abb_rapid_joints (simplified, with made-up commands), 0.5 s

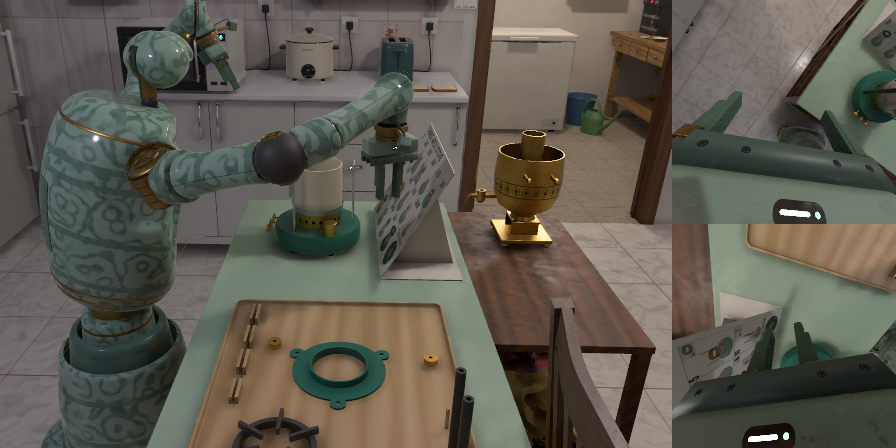R joints 135 54 -103 79 -122 129 -116, 571 -386 232, 0 1 -100, -100 -6 0, 28. L joints 163 74 -95 121 162 -136 100, 415 342 346, 42 0 -91, -1 -100 0, 110. Torso joints 177. Base. Camera -6 -1475 705, 35 84 -41, 92 -38 1
T_ROB_R: MoveAbsJ [135.5,54.1,-103.4,78.8,-121.6,129.4,-115.7], v10, fine, tool0;
T_ROB_R: g_MoveTo 28.4;
T_ROB_L: MoveAbsJ [162.7,73.9,-94.9,121.0,161.8,-135.7,100.2], v10, fine, tool0;
T_ROB_L: g_MoveTo 110.0;
Set_torso [177.5];
Set_base [0.0,0.0,0.0];

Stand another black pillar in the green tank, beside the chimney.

T_ROB_R: MoveAbsJ [136.1,54.3,-111.5,56.5,-122.9,127.4,-140.5], v300, fine, tool0;
Set_base [0.1,0.2,0.0];
